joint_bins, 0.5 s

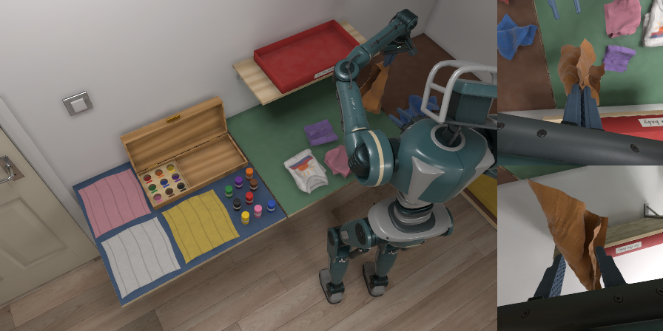R joints -10 41 -37 128 -50 -19 74, 405 -93 230, 86 51 -5, -51 86 -1, 44. L joints 103 2 -80 63 95 -105 66, 507 -28 433, 3 1 -100, -7 100 1, 2. Torso joints 463. Base. Camera -598 735 1570, 53 -10 -84, -17 -99 2

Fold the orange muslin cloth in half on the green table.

124 123 131 125 119 140 130 102 131 119 125 114 130 130 78 12 128 128 128 128
